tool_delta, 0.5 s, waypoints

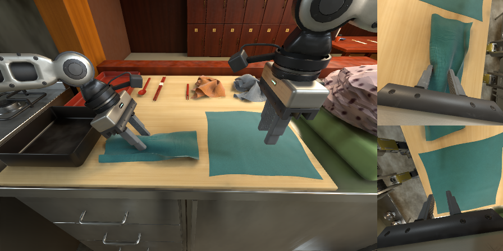R 160 216 239, 0 100 0, 3 0 100, 30. L -121 298 299, 47 88 -2, -3 0 -100, 37. Base. Head 0 40. Camera 316, 0 64 77, 100 0 0

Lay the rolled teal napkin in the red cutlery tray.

R500500500 L499499500500500500496 B499500500 E502503
